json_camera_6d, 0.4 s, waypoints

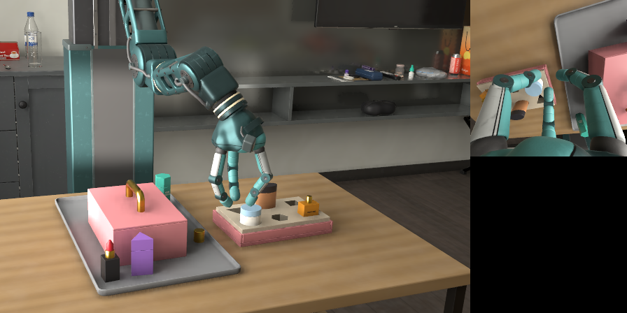R 5 74 1166, -1 97 23, -94 -8 32, 29, tips 0 -23 153, 20 11 152, -20 11 152. Base. Camera 514, 5 -96 -29
{"arm": {"position": [0.005, 0.074, 1.166], "rotation": [-0.327, 0.215, -0.920, -0.945, -0.084, 0.317], "gripper": 0.029, "thumb": [0.000, -0.023, 0.153], "index": [0.020, 0.011, 0.152], "middle": [-0.020, 0.011, 0.152]}, "base": [0.000, 0.000, 0.000]}

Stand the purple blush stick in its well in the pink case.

{"arm": {"position": [-0.091, 0.085, 1.094], "rotation": [-0.738, 0.100, -0.667, -0.673, -0.180, 0.718], "gripper": 0.030, "thumb": [0.000, -0.024, 0.152], "index": [0.020, 0.011, 0.152], "middle": [-0.020, 0.011, 0.152]}, "base": [0.000, 0.000, 0.000]}
